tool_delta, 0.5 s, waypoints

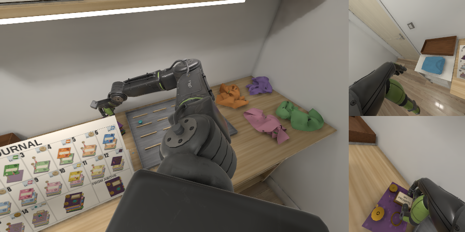R -332 552 533, -11 99 -12, -79 -1 61, 13, tips 17 27 107, 17 65 108, 7 45 63, -11 42 56, -22 42 51. L -516 99 -174, 0 100 0, 97 0 -26, 96, tips 15 12 123, 21 -106 124, 4 -106 125, -13 -107 122, -28 -104 102. Base. Head -75 45. Camera 623, 0 70 71, 100 0 0

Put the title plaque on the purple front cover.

R499500505500500500487t500505498i501493497m500500500r500500500l500500500 L500500500 B500500500
